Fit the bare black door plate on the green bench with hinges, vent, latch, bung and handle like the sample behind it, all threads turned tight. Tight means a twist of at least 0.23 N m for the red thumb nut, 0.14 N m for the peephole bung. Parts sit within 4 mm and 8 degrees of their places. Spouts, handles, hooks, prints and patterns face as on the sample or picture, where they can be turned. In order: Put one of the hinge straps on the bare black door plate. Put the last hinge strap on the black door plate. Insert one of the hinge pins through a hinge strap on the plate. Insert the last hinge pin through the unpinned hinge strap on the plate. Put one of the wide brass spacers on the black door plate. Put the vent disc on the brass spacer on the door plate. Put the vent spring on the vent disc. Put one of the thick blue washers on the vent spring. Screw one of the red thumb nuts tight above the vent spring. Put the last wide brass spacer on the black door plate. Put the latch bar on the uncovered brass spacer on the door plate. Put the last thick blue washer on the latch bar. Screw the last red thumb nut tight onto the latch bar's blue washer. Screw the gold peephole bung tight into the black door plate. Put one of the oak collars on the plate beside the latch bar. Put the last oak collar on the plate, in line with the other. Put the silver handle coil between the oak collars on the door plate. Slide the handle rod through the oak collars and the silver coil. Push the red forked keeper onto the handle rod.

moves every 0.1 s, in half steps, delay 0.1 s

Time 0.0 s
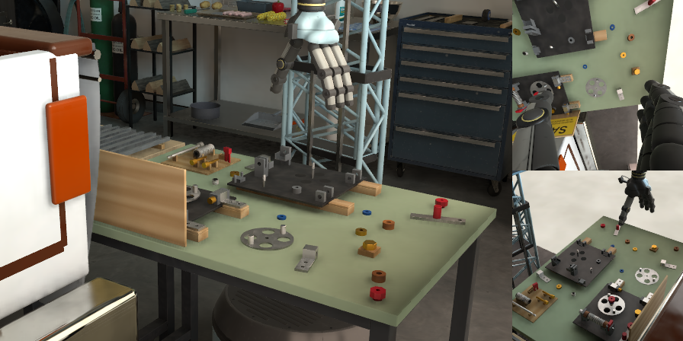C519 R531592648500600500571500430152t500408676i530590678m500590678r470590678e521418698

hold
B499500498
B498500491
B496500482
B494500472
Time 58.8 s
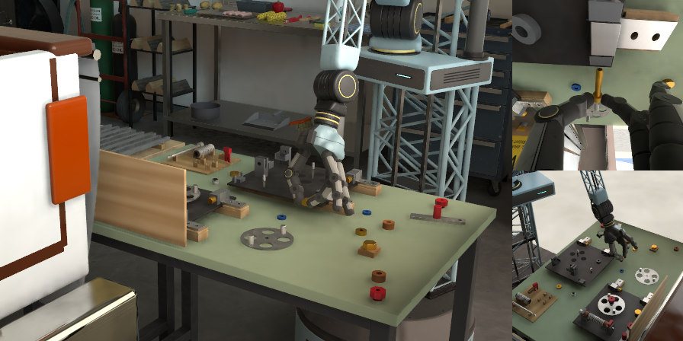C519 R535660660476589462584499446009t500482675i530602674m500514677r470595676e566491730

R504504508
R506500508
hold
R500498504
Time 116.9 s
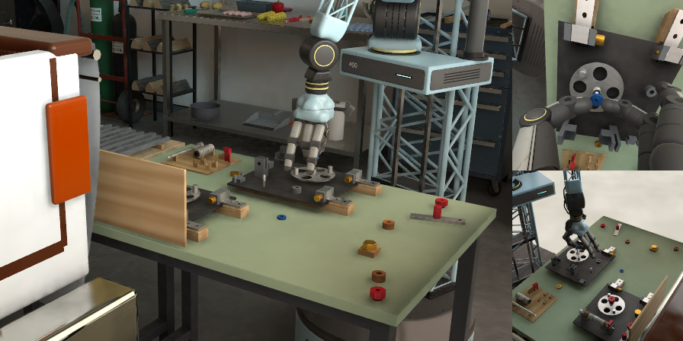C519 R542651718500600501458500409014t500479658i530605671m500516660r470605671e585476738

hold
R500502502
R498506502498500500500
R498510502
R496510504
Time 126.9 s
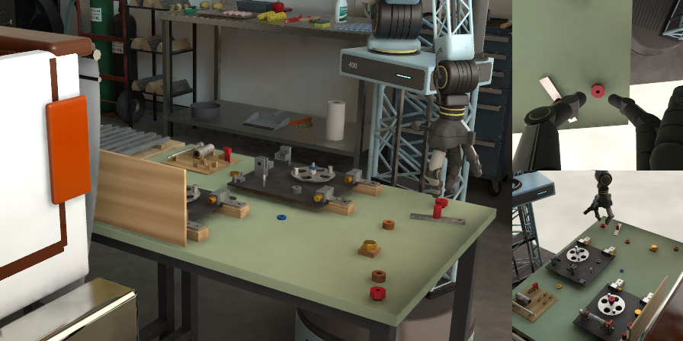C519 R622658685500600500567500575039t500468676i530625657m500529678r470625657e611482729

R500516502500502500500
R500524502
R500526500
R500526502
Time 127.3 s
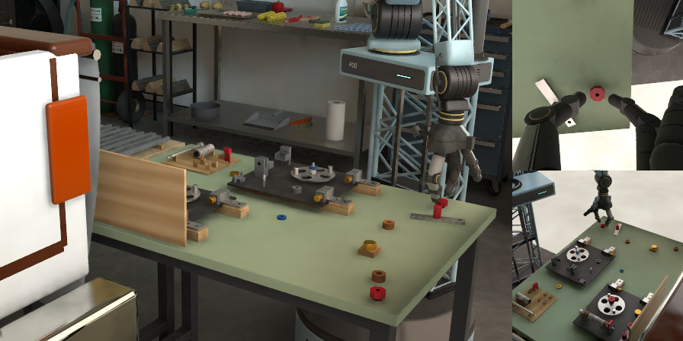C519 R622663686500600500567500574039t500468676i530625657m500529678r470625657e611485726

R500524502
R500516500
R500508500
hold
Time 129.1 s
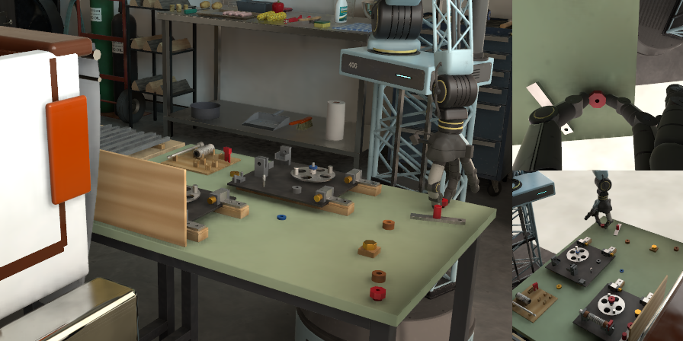C519 R622667686500600500567500574024t500475675i530615665m500522677r470615665e612488723

Ri500492505r500492505
Ri500492505r500492505
Ri500492505r500492505
R498496500i500492505r500492505
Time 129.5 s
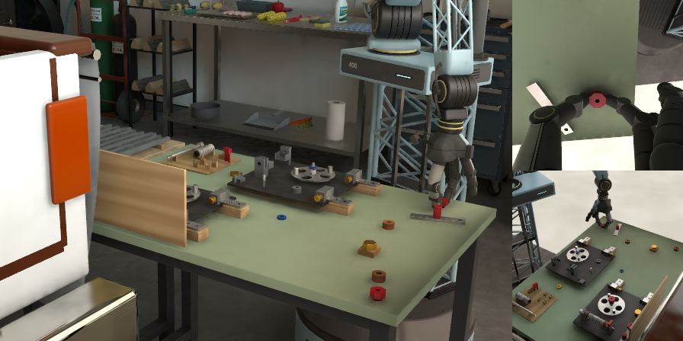C519 R622667686500600500567500574024t500475675i530606671m500522677r470605671e612488723

R498488500i500492504r500492504
R498476502
R494464504r500495502
R478452509i500497501r500497502e481462536
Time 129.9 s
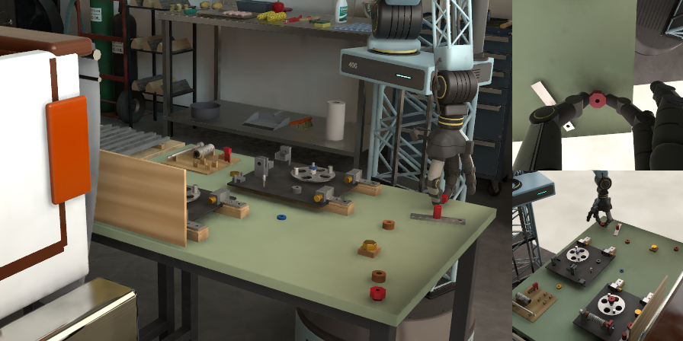C519 R622662686500600500567500574024t500475675i530598675m500522677r470597675e611484727

R462446517500498500500e469456543
R441446525500494500500e453456547
R427454532500494500500e441460547
R417464536500494498500e437468545
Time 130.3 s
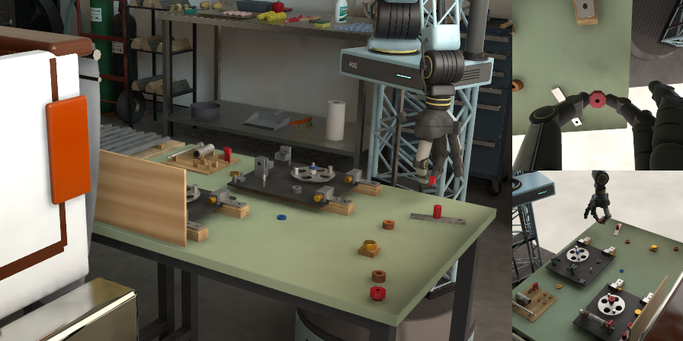C519 R610651691500600499565501576024t500475675i530596676m500522677r470595677e601475737

R411472538502494500500e437474541
R409478538502494500500e437480539
R407484538500494500500
R407488540500494500500
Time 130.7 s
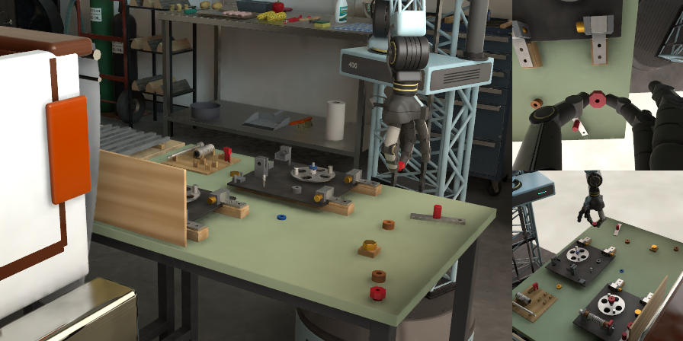C519 R590646699500600500561500579024t500475675i530596676m500522677r470595677e587470745

R409490538500494500500
R409494538502494500500
R407496540502496502500
R407498540500494502500
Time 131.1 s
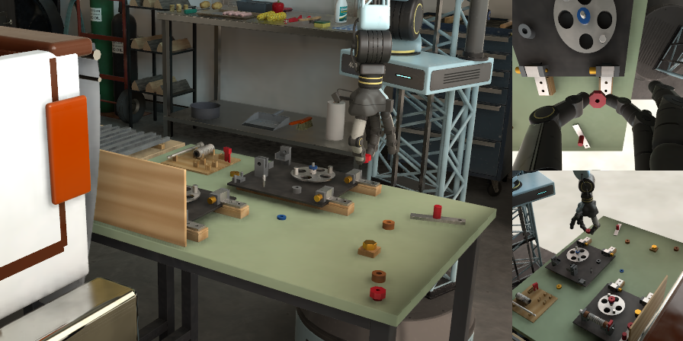C519 R569644707500600500558500582024t500475675i530595676m500522677r470595677e574468753

R409502540500494500500
R409506538500494500500e445506527
R415510534e451508523
R433510526500496502500e453510521
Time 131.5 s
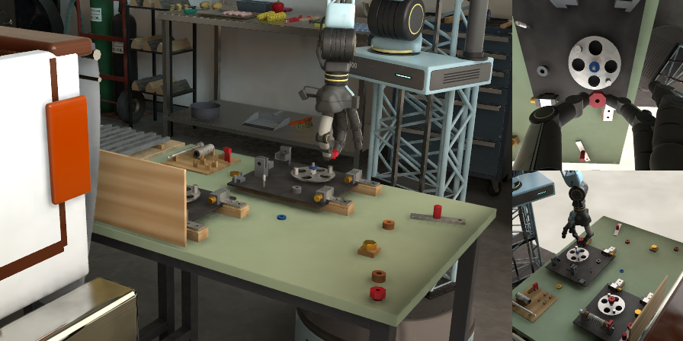C519 R550646715501600500554500584024t500475675i530595676m500522677r470595677e561469760

R451510521e458510519
R474506511e472508513
R490502506
hold
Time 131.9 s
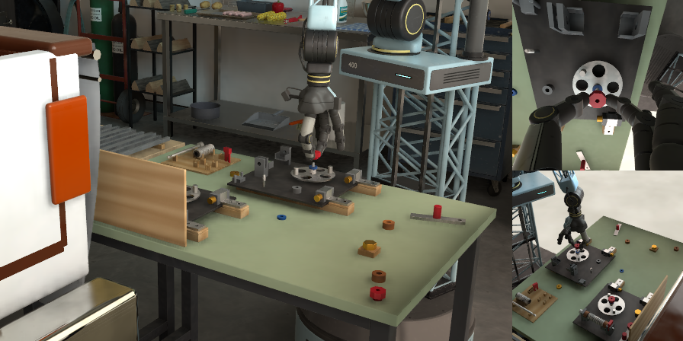C519 R543647718500600500553500585024t500475675i530595676m500522677r470595677e554471764

R500500500
hold
hold
hold
R500504500502500500500
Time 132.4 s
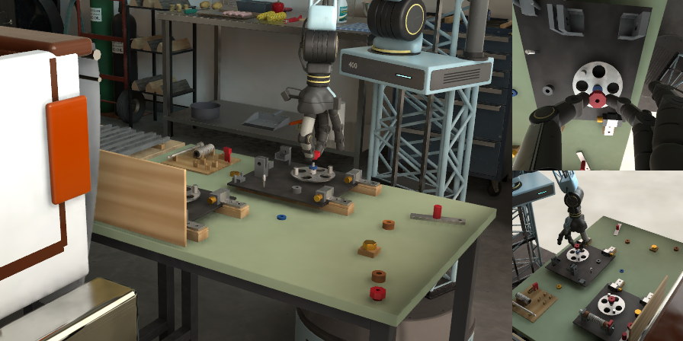C519 R542647718500600500553501585024t500475675i530595676m500522677r470595677e554471763

R498508500e490508496
R498510498502500500500e486510496
R498512500502498500500e488512494
R500512500e492510492
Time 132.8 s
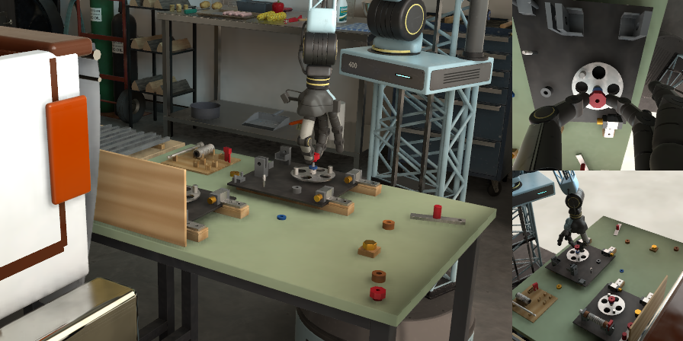C519 R542649718500600501552499585024t500475675i530595676m500522677r470595677e552473762

R500512500500500500500e494508492
R500510500498502500500
R500508500
R500506500498500500500
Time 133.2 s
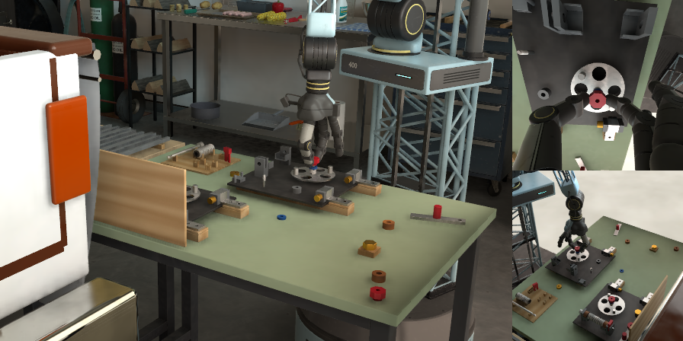C519 R542652718500600501553499585024t500475675i530595676m500522677r470595677e551474760

R500504500
hold
hold
R500504500498528500500
R500504500498558500500
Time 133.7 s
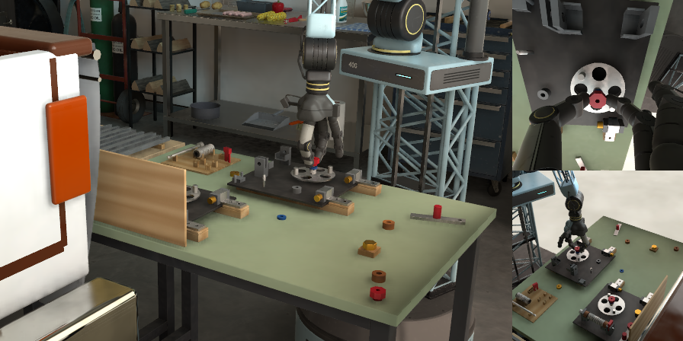C519 R542652718500600500555500583024t500475675i530595676m500522677r470595677e551474760

R500504500500584500500
R500504498500600500500
R500504498500608500500
R500504498500610500500
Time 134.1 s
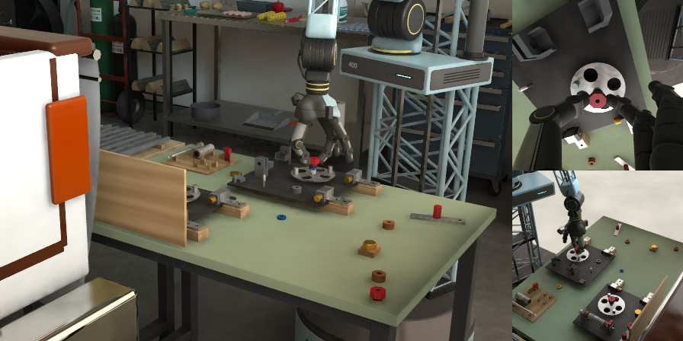C519 R542652718500600500595500533024t500475675i530596676m500522677r470595677e558473756

R500504498500610500500e537502471
R500504498500610500500
R498504500500610500500
R498504500500610500500e535504471
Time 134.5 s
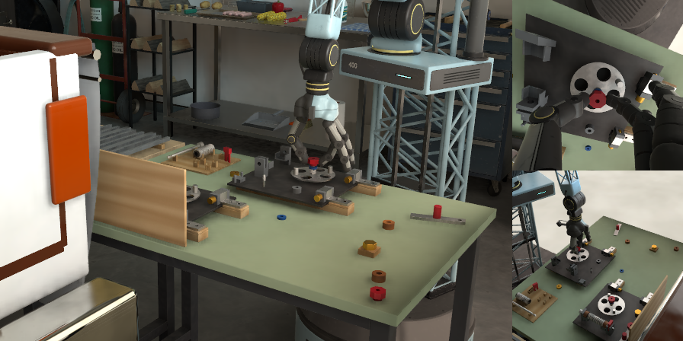C519 R542652718500600500588500452024t500475675i530595676m500522677r470595677e565473751

R498504498500610500500
R500504498500610500500
R498504500500610500500e539508473
R498504500500610500500
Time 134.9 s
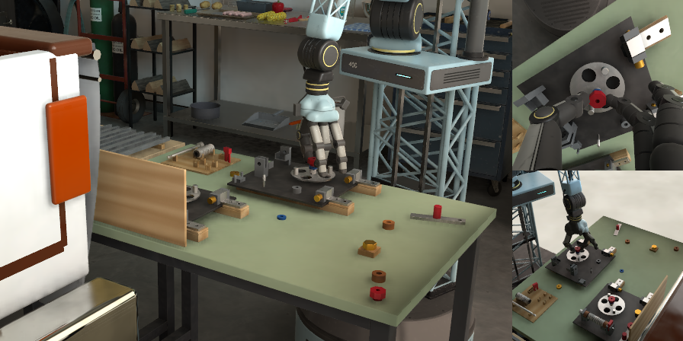C519 R542652718500600500524500403024t500475675i530595676m500522677r470595677e573474745

R498502500500610500500
R498504500500610500500e541510467
R498504500500610500500
R500504500500608500500
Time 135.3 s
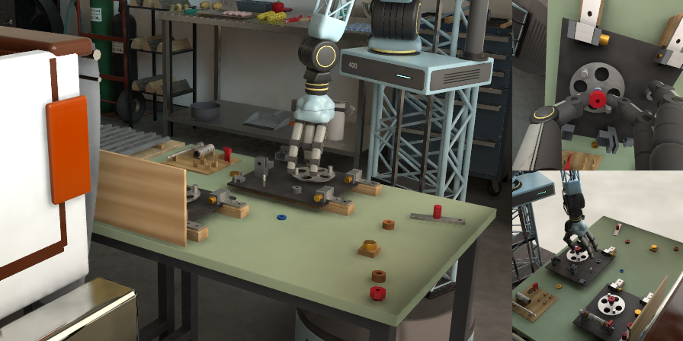C519 R542652718500600500445500416024t500475675i530595676m500522677r470595677e582476739

R498504500500606500500e549518467
R498502500500606500500
R500504500500604500500
R500504500500602500500
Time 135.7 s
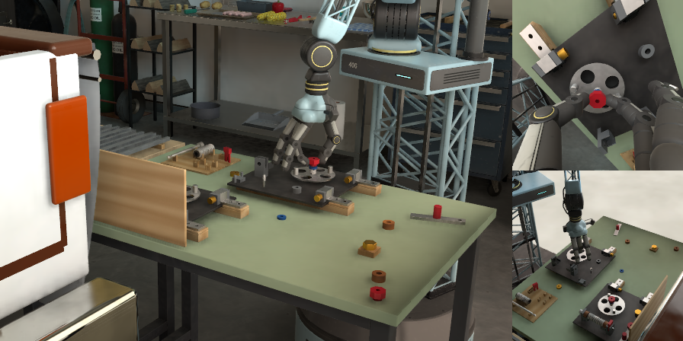C519 R542652718500600500402500481024t500475675i530595676m500522677r470595677e592479733

R500502500500598500500e549524467
R500504500500596500500
R500504500500594500500
R500504500500594500500e543526473
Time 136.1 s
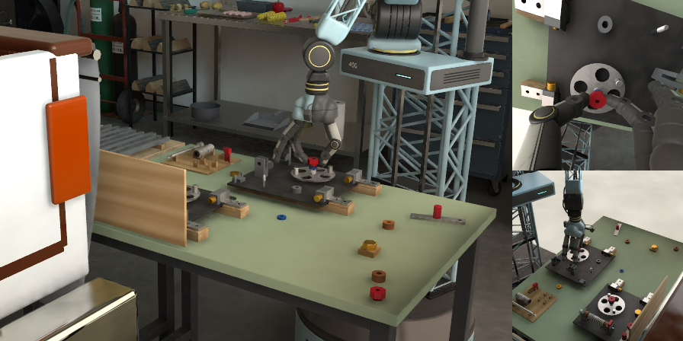C519 R542652718500600499414500552024t500475675i530595676m500522677r470595677e601483727

R500504500502592500500
R500502500502590500500
R500504500500588500500e535526477
R500504500500588500500
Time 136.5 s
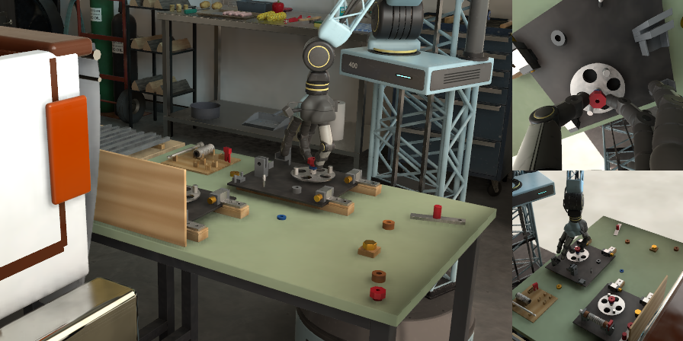C519 R542652718500600500466500594024t500475675i530595676m500522677r470595677e610489722

R502502500500588500500
R500504500500586500500e530526481
R500504498500578500500
R500502498500566500500
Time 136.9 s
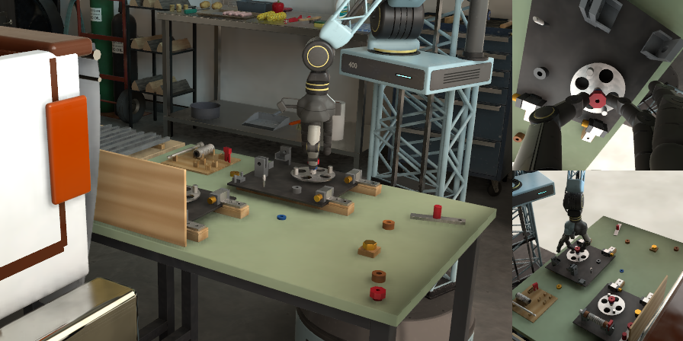C519 R542652718500600500536500593024t500475675i530595676m500522677r470595677e616494719

R500502500500540500500
hold
hold
hold
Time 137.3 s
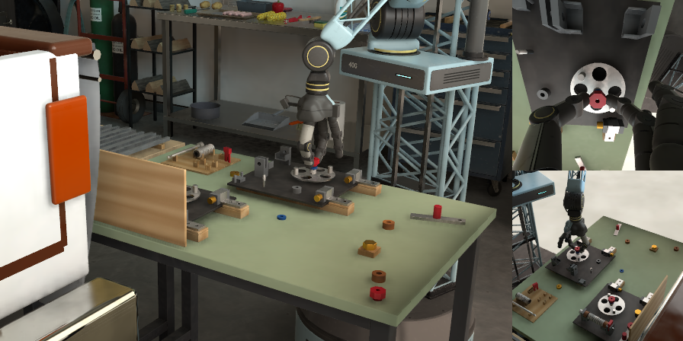C519 R542652718500600500552500586024t500475675i530595676m500522677r470595677e618495718

Rt500505499m500491498
Rt500501500m500499500
Rt500499500m500501500
hold
Rt500499500m500501500
Rt500499500m500501500
Rt500495500m500504500
Rt500494500m500505500
R500502500i500502499m500503500r500502499
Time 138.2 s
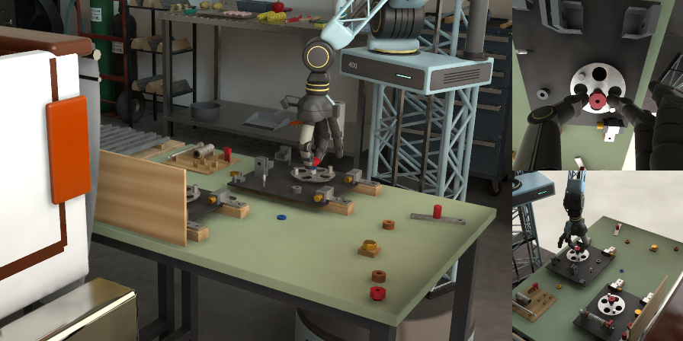C519 R542653718500600500552500586034t500470676i530595676m500527677r470595677e618495718

Rt500498500i500515492m500502500r500515491e502504496
R500500500500486498500t500499500i500520489r500517490
R500500500500460500500i500519488m500501500r500516490
R500500500498436500500i500515489r500515489e482484512
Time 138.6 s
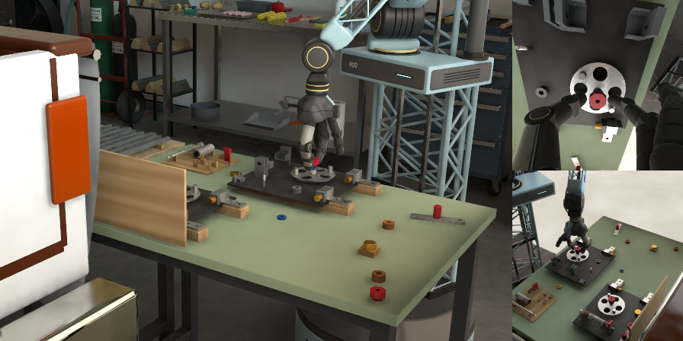C519 R542653718500600500539500592038t500468676i530614666m500529677r470610668e616494718

R500498502498422500500i500510492r500513490
R500498502500416500500i500507494
R498498502500414500500r500506496
R500500500500414500500i500502498e470480517
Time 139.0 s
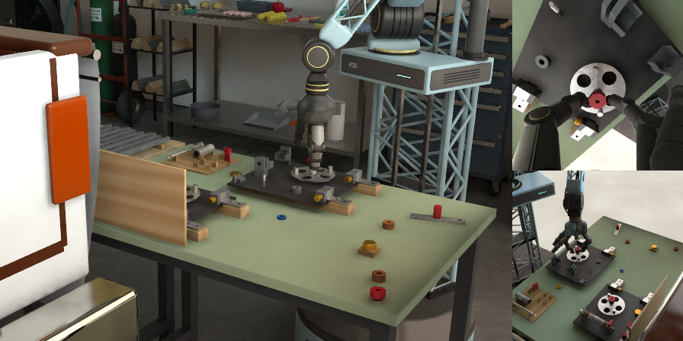C519 R542653718500600500478500598038t500468676i530623658m500529677r470623658e610489722

R500500500500412500500
R500500500500410500500m500501500e468478519
R498498502500410500500
R498498502498410500500e461478523
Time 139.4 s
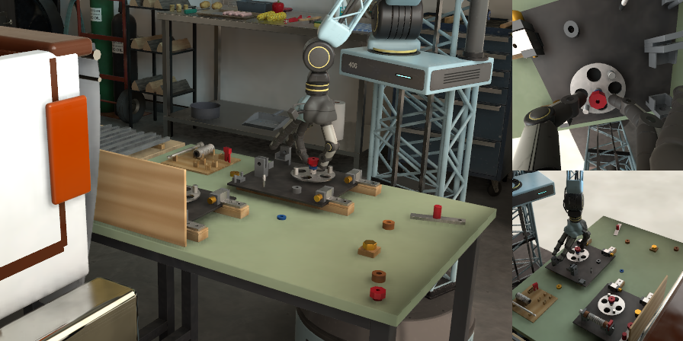C519 R542653718500600500421500562039t500468676i530624657m500530678r470624657e603484726

R500498500498408500500
R500500500500404500500
R498500500500402500500
R498498500500402500500
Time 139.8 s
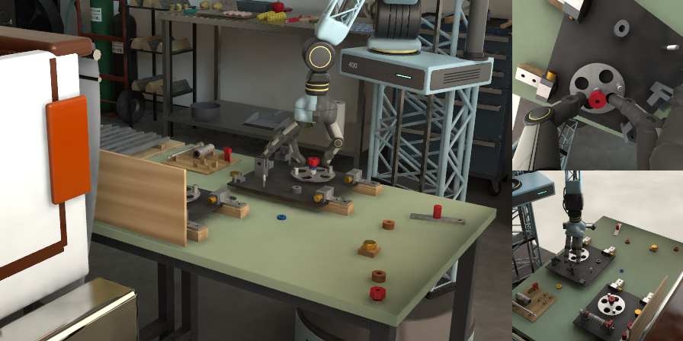C519 R542652718500600500400500494039t500468676i530624657m500530678r470624657e593480732

R500498500500400500500
R500498500500396500500e457484527
R500500500500394500500
R500500500500394500500
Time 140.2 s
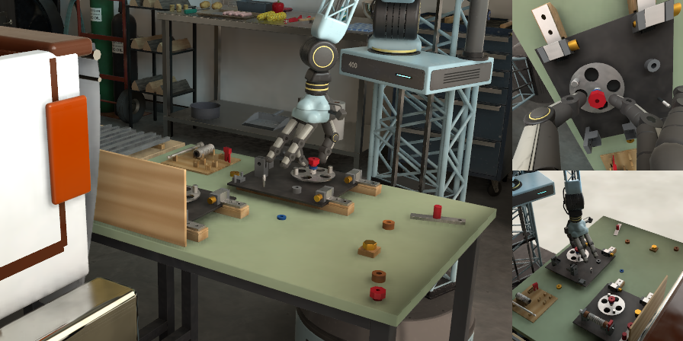C519 R542652718500600500442500418039t500468676i530624657m500530678r470624657e583476738

R500498500500394500500
R500498500500394498500e459492527
R500500500500392498500
R500500500500392500500
